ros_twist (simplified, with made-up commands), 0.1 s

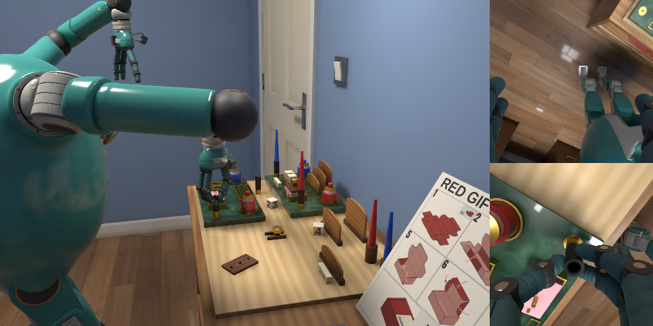R 374 -212 87, 0 1 -100, -100 -10 0, 8, tips 0 -13 145, 12 12 146, -12 12 146. L 358 254 383, 0 -1 -100, 0 -100 1, 126, tips 0 75 145, 12 -74 147, -12 -74 147. Base. Camera -181 -1047 507, 59 75 -31, 78 -62 -3

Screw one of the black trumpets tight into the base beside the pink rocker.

right_twist: {linear: {x: 0.001, y: -0.005, z: -0.001}, angular: {x: -0.02, y: 0.02, z: -2.06}}
right_gripper: {position: 0.000}
right_thumb: {thumb_x: 0.000, thumb_y: 0.010, thumb_z: 0.000}
right_index: {index_x: 0.000, index_y: 0.000, index_z: 0.000}
right_middle: {middle_x: 0.000, middle_y: 0.000, middle_z: 0.000}
left_twist: {linear: {x: 0.000, y: 0.000, z: 0.000}, angular: {x: 0.00, y: 0.00, z: 0.00}}
left_gripper: {position: 0.126}
left_thumb: {thumb_x: 0.000, thumb_y: 0.000, thumb_z: 0.000}
left_index: {index_x: 0.000, index_y: 0.000, index_z: 0.000}
left_middle: {middle_x: 0.000, middle_y: 0.000, middle_z: 0.000}
cmd_vel: {linear: {x: 0.000, y: 0.000}, angular: {z: 0.00}}
